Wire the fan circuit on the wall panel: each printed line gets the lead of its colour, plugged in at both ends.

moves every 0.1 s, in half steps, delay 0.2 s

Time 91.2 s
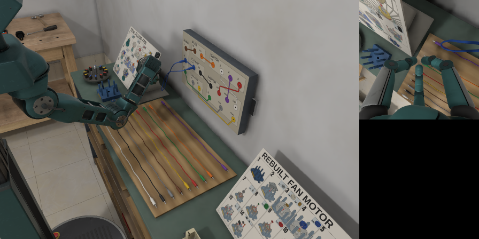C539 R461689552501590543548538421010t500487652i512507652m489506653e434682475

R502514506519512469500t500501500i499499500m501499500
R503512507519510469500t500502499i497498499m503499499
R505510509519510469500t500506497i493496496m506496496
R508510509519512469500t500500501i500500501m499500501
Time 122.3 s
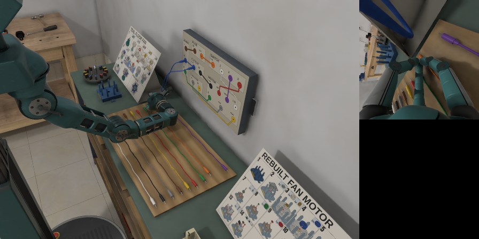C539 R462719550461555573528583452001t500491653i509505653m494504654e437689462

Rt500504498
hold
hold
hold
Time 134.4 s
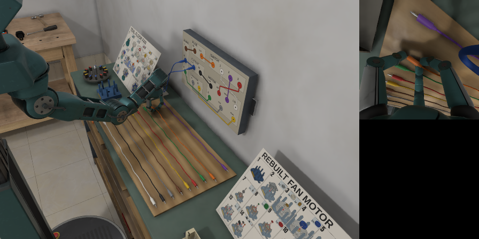C539 R467723543499600502552502415025t500460652i510506651m491505651e434679478

Rm501499501
Rt500501500i498499500
Rt500500501i497499500
Rt500499501i497498500
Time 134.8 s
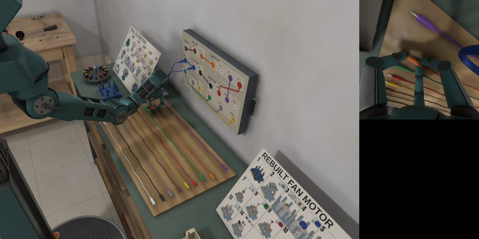C539 R467723543499600502552502415025t500460651i510506652m490506652e434679478

Rt500499502i503502501m495503500
Ri506504500m493504500
Ri508505499m492504499
Ri508505499m498501500
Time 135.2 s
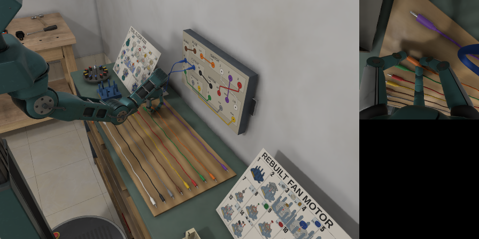C539 R467723543499600502552502415026t500460653i509505653m488507652e434679478

Rt500499499i502501500m502499500
Ri498499501
Rt500499498
Rt500499498i496498500
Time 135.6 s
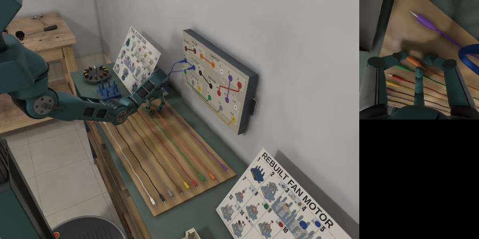C539 R467723543499600502552502415034t500460653i516510652m485509652e434679478

Ri494497499
Rt500500501i493496499
Ri494496499
Ri497498499
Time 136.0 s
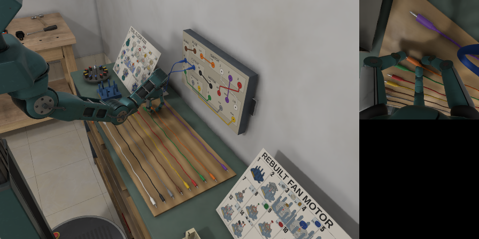C539 R467723543499600502552502415031t500459651i512507652m487508652e434679478

Rt500501502i501501500
Rt500502501i504502500
Rt500503501i504503501
R500502500497498500500
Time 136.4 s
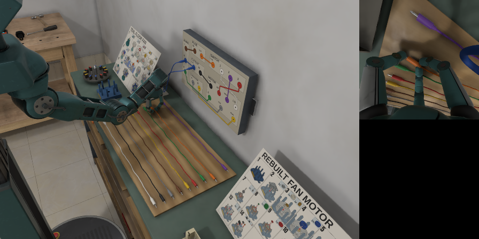C539 R467723543499600502552502415028t500459653i509505652m487508652e434679478

R500500500495498497500t500502499
R500500500495500497500t500500498
hold
Rt500498498
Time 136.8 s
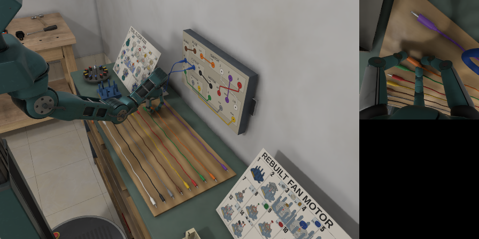C539 R467723543500600500553500415029t500461653i512507652m487508652e434679479

Rt500498499
Rt500498500
Rt500500502
hold
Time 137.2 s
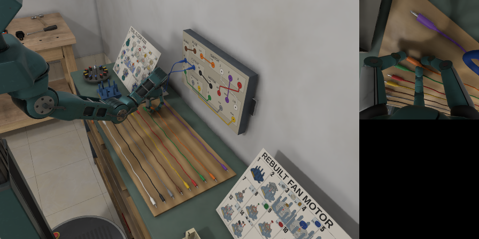C539 R467723543500600499552499415031t500459651i512507652m487508652e434678479

Rt500502502
Rt500503501
Ri497498500m505497500
Rt500502499
hold
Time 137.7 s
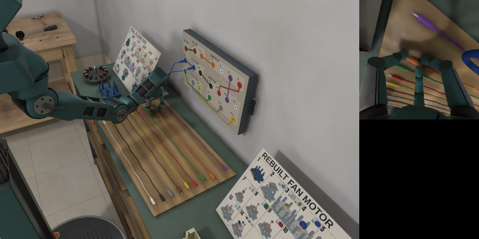C539 R467723543500600499552499415030t500460653i512507653m487508652e434678479

Rt500500498m502499500
Rt500499498m502499500
Rt500498498i497499499
Rt500498500i497498499m503498500
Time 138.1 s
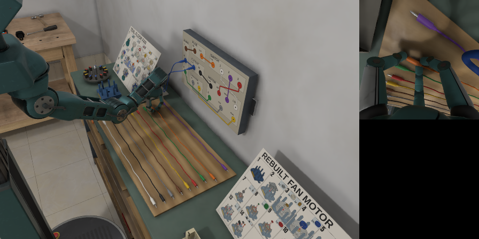C539 R467723543500600499552499415025t500461652i510506653m490506652e434678479

Rt500499501i496498499
Rt500500502
Rm503498499
hold
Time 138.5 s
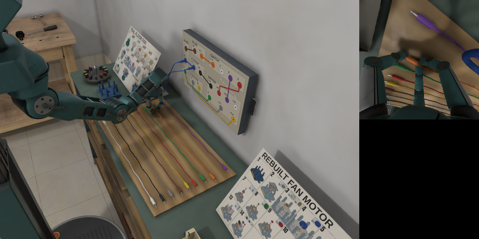C539 R467723543500600499552499415024t500459651i509505653m491505653e434678479

hold
R502498499514500504500
R500496497526500510500
R502496496520500509500
Ri503501500m498501499
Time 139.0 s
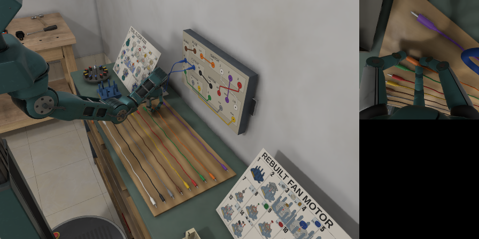C539 R467723543499600503553503415024t500459652i508505653m492505653e434679478

hold
R498500501500500500500i502501500m498501500
hold
hold
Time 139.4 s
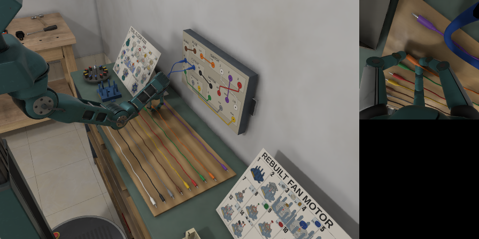C539 R467722543495599512552513416024t500459653i509505652m492505652e434682475

hold
hold
R500498500515500506500t500504500i497498500m504498500
R500496497529498513500t500505500i496498500m505497500
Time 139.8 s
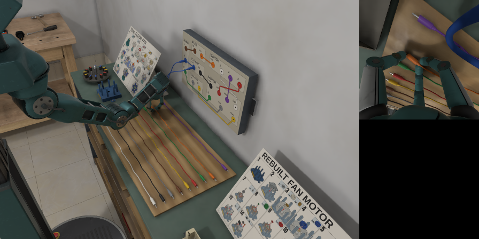C539 R467722543495599512552513416025t500459653i509505652m491505653e434682475

R502496493535498515500t500505500i496497500
R502496496537498517500t500505500i500500499m500500499
R500498497537498517500t500505500
R502498499535498515500t500505500i502501500
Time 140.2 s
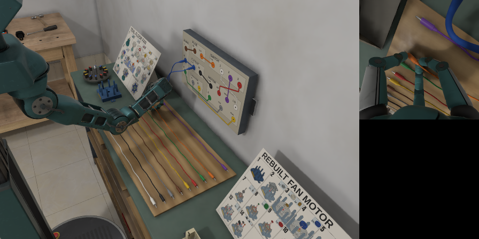C539 R467721543489595528552530420017t500464653i507504653m494503653e435686469

R500498497535496515500t500505500
R500498497535496515500t500505500
R500498497535496515500t500505500
R500500497535494515500t500505500
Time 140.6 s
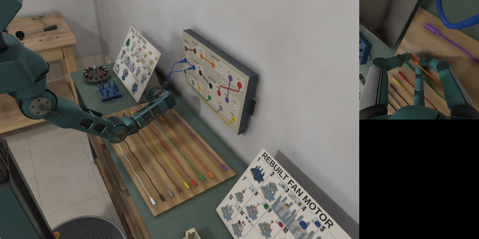C539 R467720543479583552549555432015t500470653i508505652m493504652e435690462

R500500497535494515500t500505500
R500500500533494515500t500505500
R500500500520496509500t500505500
Rt500505500
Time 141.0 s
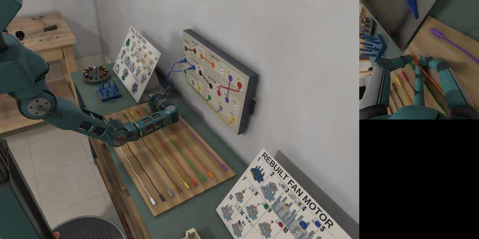C539 R467720543469564570544575451012t500476653i508505653m492504652e437691458

Rt500505500
R500500500500500500500t500505500
R500500500t500503500
Rt500504498i494497497m506497497
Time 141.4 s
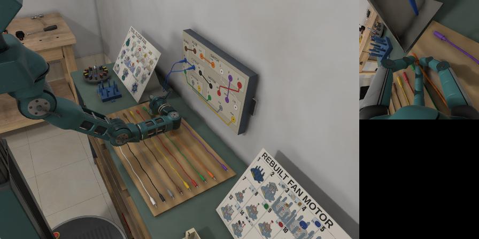C539 R467719543465556575542581459008t500482653i508505653m492504652e439690458

Rt500507496i489494494m511494494
Rt500510495i485492491m515492491
R496492498t500511494
R495482497t500511495
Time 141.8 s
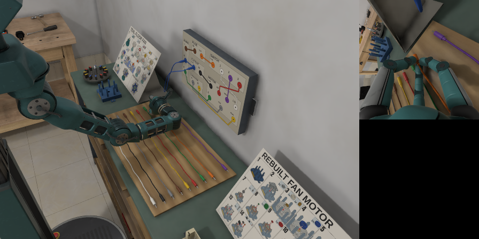C539 R467719543465556575542581459005t500484652i507504652m493504652e439689458

R492472496
R491468495
R492480496
R497492500
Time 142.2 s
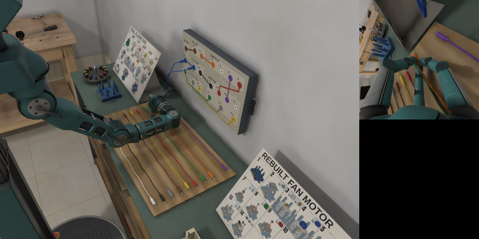C539 R466716543465556575542581459003t500484652i506504652m494503652e437691458

hold
hold
hold
hold
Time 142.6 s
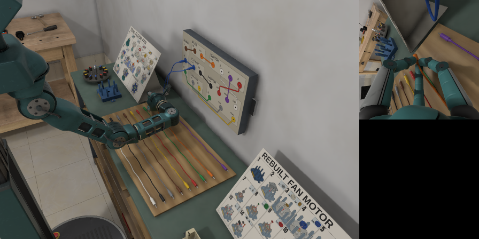C539 R465713542465556575542581459003t500484652i506504652m494503652e436692457

R499484493500502500500
R499468486502504499500
R500452474502512496500
R505444465502522493500
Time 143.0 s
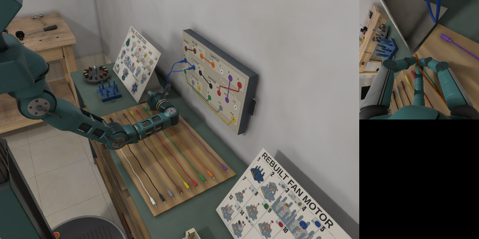C539 R465711541466556576541581459003t500484652i506504652m494503652e436693457

R510438458505528491500
R515434455507532489500
R519434451507534489500
R521434450507536489500
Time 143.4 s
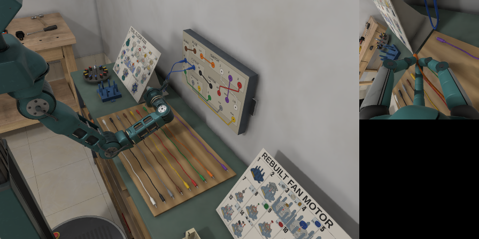C539 R466699534482556581539580454003t500484652i506504652m494503652e429699450

R524436450507536489500
R525436451507536489500
R528438452507534489500
R529440453507534489500
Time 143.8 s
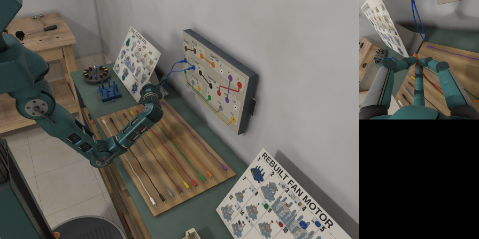C539 R472685523508553585532579448003t500484652i506503652m494503652e422704443

R530440455507536489500
R532440454506536488500
R533440455506536488500
R536440455506536488500
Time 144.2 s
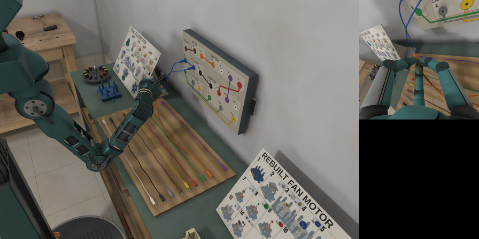C539 R478673513534547581524579444003t500484652i506503652m494503652e420706440

R537442457507534489500
R540442457507534489500
R543442460506536488500
R544442462506536488500
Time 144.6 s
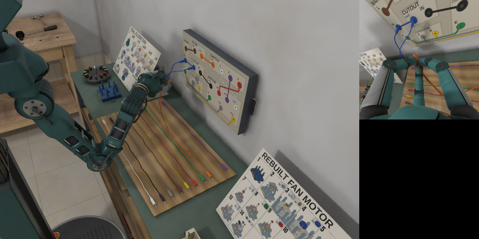C539 R486660503557540572517580442003t500484652i506503652m494503652e421706439

R546444468507536489500
R551446471507536489500
R558450479506536488500
R563456485504534489500
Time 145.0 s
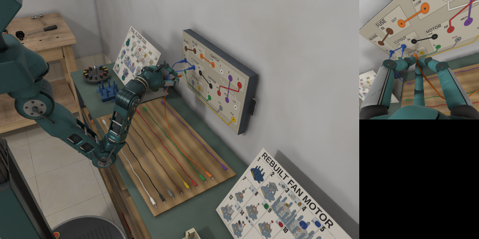C539 R496648495576532556508581442003t500484652i506503652m494503652e426703442

R564466497505530491500
R560476508504524492500
R550486514502516496500
R537492517500508497500
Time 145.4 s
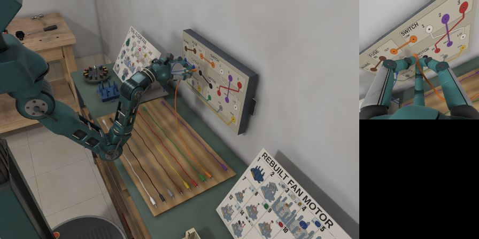C539 R510639492589525538501583444003t500484652i506503652m494503652e431699447

R520498509
hold
hold
hold
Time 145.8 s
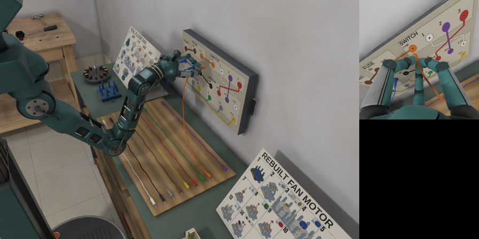C539 R517637494592523533499583444003t500484652i506503652m494503652e434696450

hold
hold
hold
hold
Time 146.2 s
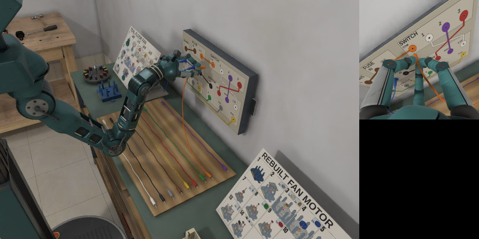C539 R516637494592523533499583444003t500484652i506503652m494503652e434696450

R513498507
R526496513500498500500
R527496514
R519500511
R512502508
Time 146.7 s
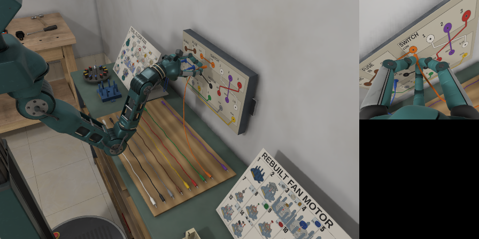C539 R519637495591523533500583444003t500484652i506503652m494503652e435695451

R508502507
R507502505
R508500504
R508498504
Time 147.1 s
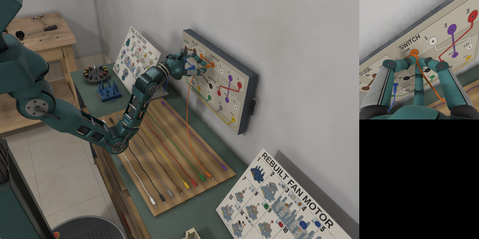C539 R522637497591523534500583444003t500484652i506503652m494503652e437694451

hold
hold
hold
hold
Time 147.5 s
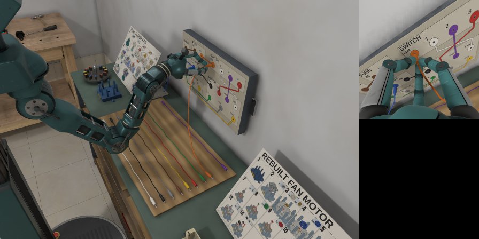C539 R523637497591523534500583444003t500484652i506503652m494503652e437693452

hold
hold
R508502504
R512502506t500518491i479488485m521488485
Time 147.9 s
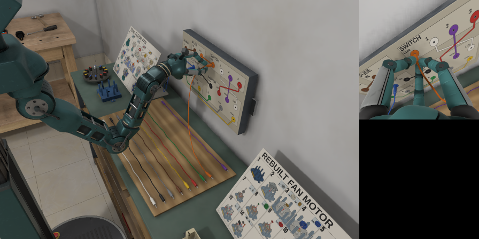C539 R523637497591523534500583444003t500484652i506503652m494503652e437693452

R513502507t500526484i470483473m530483473
R518504509i470483473
R522506511t500527483i470483473
R526506513m529483474
